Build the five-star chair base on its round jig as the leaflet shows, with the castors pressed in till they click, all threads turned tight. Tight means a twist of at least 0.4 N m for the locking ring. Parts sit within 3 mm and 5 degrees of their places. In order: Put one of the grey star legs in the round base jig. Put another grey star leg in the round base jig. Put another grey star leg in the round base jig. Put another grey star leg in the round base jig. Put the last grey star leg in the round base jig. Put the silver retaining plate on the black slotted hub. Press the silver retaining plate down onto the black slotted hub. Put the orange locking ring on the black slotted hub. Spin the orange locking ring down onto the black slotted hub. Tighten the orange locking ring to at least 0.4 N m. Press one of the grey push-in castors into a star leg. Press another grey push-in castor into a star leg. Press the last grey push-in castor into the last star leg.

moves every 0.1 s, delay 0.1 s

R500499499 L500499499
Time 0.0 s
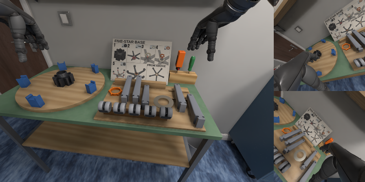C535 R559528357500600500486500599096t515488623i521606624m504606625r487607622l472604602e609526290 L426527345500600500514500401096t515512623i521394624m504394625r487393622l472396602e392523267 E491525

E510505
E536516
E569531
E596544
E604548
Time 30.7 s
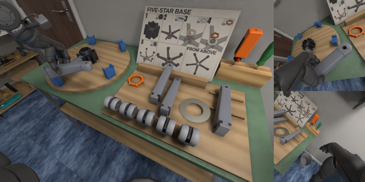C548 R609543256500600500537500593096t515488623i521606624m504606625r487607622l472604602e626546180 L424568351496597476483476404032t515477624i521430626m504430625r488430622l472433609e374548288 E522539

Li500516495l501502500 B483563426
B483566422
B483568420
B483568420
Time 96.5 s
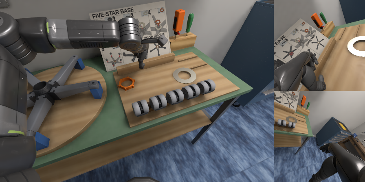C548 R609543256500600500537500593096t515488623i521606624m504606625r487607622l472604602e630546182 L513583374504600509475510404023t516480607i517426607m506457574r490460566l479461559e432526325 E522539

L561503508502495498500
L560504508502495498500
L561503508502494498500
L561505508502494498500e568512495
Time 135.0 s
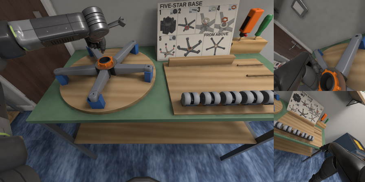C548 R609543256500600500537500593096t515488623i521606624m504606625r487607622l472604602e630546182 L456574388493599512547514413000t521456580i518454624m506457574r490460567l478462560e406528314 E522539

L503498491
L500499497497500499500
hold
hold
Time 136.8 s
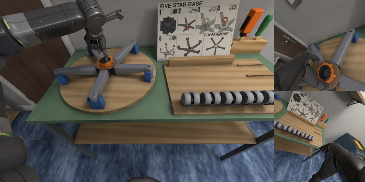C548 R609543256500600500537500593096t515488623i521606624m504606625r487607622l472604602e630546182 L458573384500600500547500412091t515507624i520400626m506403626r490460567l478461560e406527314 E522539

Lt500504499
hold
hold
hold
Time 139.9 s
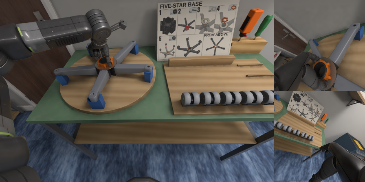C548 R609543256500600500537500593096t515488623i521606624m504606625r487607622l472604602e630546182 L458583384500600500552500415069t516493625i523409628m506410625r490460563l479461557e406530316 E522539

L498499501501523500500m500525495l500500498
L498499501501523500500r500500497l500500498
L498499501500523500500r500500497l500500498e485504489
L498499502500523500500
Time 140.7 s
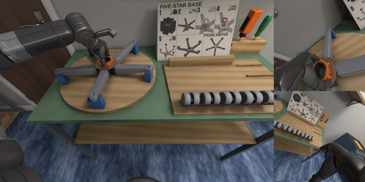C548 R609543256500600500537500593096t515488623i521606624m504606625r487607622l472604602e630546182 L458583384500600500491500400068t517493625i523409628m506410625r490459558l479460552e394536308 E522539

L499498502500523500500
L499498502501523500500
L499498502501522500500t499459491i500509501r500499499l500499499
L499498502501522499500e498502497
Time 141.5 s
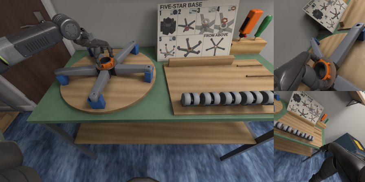C548 R609543256500600500537499593096t515488623i521606624m504606625r487607622l472604602e631546182 L458583384500600500437500422068t517493625i523409628m507410625r490458556l478458551e392540307 E522539

L500498502500523499500
L501498502501523500500t495459491i501509501r500499499
L502498501501521500500t491460491i502510501
L502498500501517500500t487459491i503510501m501523496
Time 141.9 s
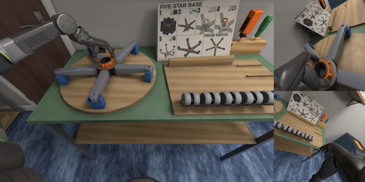C548 R609543256500600500537500593096t515488623i521606624m504606625r487607622l472604602e631546182 L458583384500600500418500443067t525492625i521408628m505412625r490458556l478458551e394541309 E522539

L500499499500495500500t485459491m501522496
Lt483459490i504510501
hold
Lt488460490m501524495
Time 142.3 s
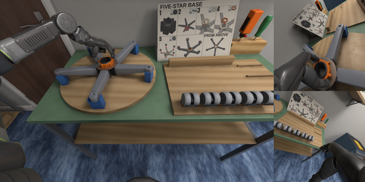C548 R609544256500600500537500593096t515488623i521606624m504606625r487607622l472604602e631546182 L457583384500600500420500440068t519492625i522408628m506410626r490457555l478458551e393541308 E522539

hold
L500500500500500500500
Lt487460490i503509501
hold
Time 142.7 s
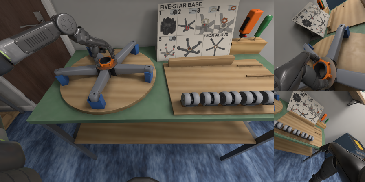C548 R609544256500600500537500593096t515488623i521606624m504606625r487607622l472604602e631546182 L458583384500600500421500438068t518492625i523409628m506410625r490457555l478458551e393541308 E522539

hold
L499499501500501500500t492471495i502506500m500518497
L499499502500500500500t497492500i500502500m500505500
L499499502500499500500t500501500i500499500m500499500
L499499502500497500500t500501500
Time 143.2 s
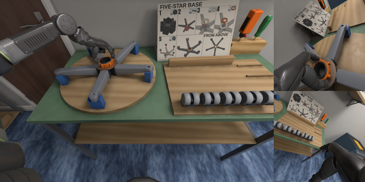C548 R609544256500600500537500593096t515488623i521606624m504606625r487607622l472604602e630546182 L457583384500600500422500437070t519493625i523408628m507409625r490457555l478458551e393541308 E522539

L499499501500496500500t499501500i500498500m500498500
L500499500500495500500t499501500i500497500m500498500
Lt498506499i500495499m500494500r500501502l500501501
Lt497510499i500493498m500496500r500501504l501502503
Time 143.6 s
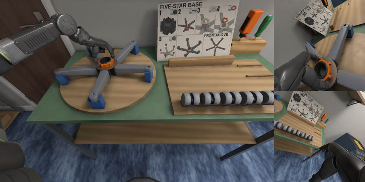C548 R609544256500600500537500593096t515488623i521606624m504606625r487607622l472604602e631546182 L457583384500600500425500434075t519496625i524406628m507408625r490457555l478458551e393541307 E522539

Lt497508500i500492498m500498500r500502507l501502506
Lt498503500i500492498l500501504
Lt499498500
Lt499494500i500502500m500505500r500500504l501501504
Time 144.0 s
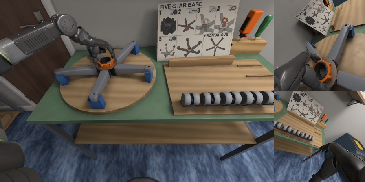C548 R609544256500600500537500593096t515488623i521606624m504606625r487607622l472604602e631546182 L458583384500600500426500433089t516505624i523397625m507404626r490459562l478460556e393541307 E522539

Lt499494500i500505500
Lt499494500i500506500m500505500r500500503
Lt500494500i500504500m500505500l500500501
Lt500494500i500505500m500505500
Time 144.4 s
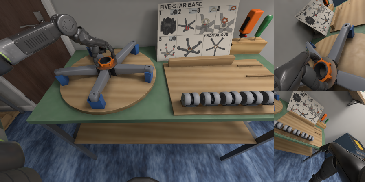C548 R609544256500600500537500593096t515488623i521606624m504606625r487607622l472604602e631546182 L458583384500600500426500433074t515496624i523404625m507410626r490460566l479461560e393541307 E522539

Lt500499500i500505500m499500500
Li500505500m500499500
Li500505500
Li500505500
Lt500497500i500501500
Lt501487500i500504500m500505499r500500498l500500499
L499499499t501477499i500509501m500510499r500500497l501500497
L499499499500496500500t502471497i499513500m499513498
L500498500500491500500i499514500r500500497l501499497
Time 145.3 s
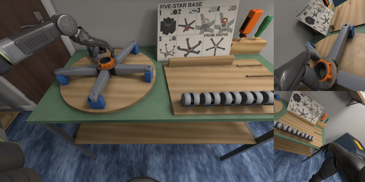C548 R609544256500600500537500593096t515488623i521606624m504606625r487607622l472604602e631546182 L457583384500600500426500433069t515494624i524409625m507410625r490460564l479461558e393541307 E522539

L500498500501489500500t502472497i499515500m499514498r500500497l501500497
hold
L499499500500500500500r500500497l500500498
L499499500500508500500i498514500l500500498
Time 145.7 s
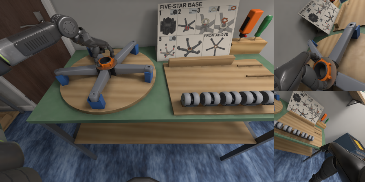C548 R609544256500600500537500593096t515488623i521606624m504606625r487607622l472604602e631546182 L457583384500600500433500425069t514494624i524410625m507410625r490460561l480461555e392541306 E522539

L500499500500510500500
Lr500499497l500499498
L500499499500503500500
hold
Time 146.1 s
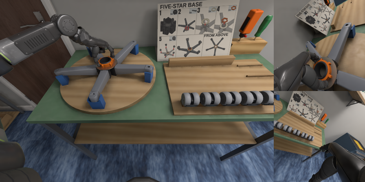C548 R609543256500600500537500593096t515488623i521606624m504606625r487607622l472604602e631546182 L457583384500600500427500432069t517494624i523410625m506411625r490459558l479460552e393541307 E522539

hold
L500499499500506500500t498472497m501513499r499499499l500499499
L500499499500511500500
hold
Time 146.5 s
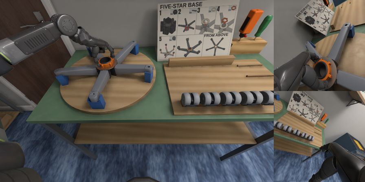C548 R609544256500600500537500593096t515488623i521606624m504606625r487607622l472604602e631546182 L457583384500600500425500434068t517494624i523410625m505411625r490459557l479459552e393541307 E522539

hold
L500499499500496500500t497472497r500499499l500499500
L500499499500491500500
L500499499501492499500
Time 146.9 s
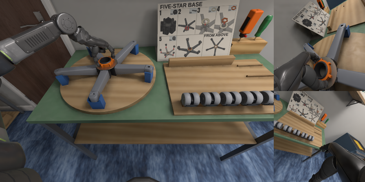C548 R609544256500600500537500593096t515488623i521606624m504606625r487607622l472604602e631546182 L457583384499600500423499437069t515494624i523410625m506411625r490458556l478458551e393541308 E522539

hold
L499499500500499500500
hold
Lt503472497
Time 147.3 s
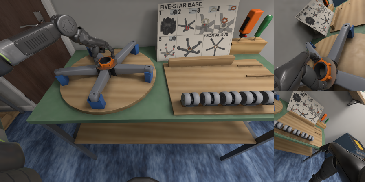C548 R609544256500600500537500593096t515488623i521606624m504606625r487607622l472604602e631546182 L458583384500600500426500433068t513494624i524410626m507410626r490457556l478458551e392542307 E522539

hold
Lt501486499i499507500m500507499
Lt499500500i500501500m500501500
Lt500501500i500499500m500499500
Lt500501500i500498500m500498500
Lt500501500i500498500m500498500
Lt499502500i500497500m500497500
Lt500510500i499492500m500492500r500500503l501502502
Lt501508500m499494500r500501503l500501503
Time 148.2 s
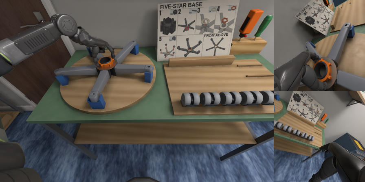C548 R609544256500600500537500593096t515488623i521606624m504606625r487607622l472604602e631546182 L457583384500600500426500433077t513498624i525406625m507406626r490457556l478458551e393541307 E522539

Lt502505500i499497500m499497500r500502507l501502506
Lr500501504l500501503
hold
Lt501500500r500500502l501501503
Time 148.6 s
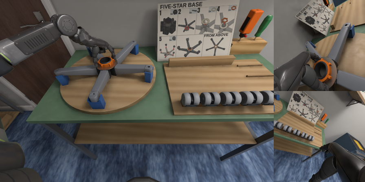C548 R609544256500600500537500593096t515488623i521606624m504606625r487607622l472604602e631546182 L457583384500600500426500433088t514505624i524402626m506402626r490459562l478460556e393541307 E522539

Ll501501503
Lr500500502
Lr500500502l500500502
Ll500500501
hold
Lr500501501
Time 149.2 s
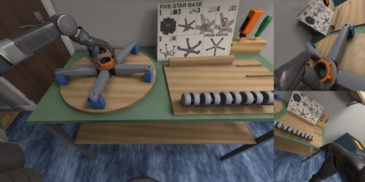C548 R609544256500600500537500593096t515488623i521606624m504606625r487607622l472604602e631546182 L457583384500600500426500433088t515505624i524402626m506402626r490459565l479461560e393541307 E522539

L500492500500499500500
L500480500500498500500e501491501
L500475500500493500500e501489499
L500483499500487500500e499491496
L501494498500481500500
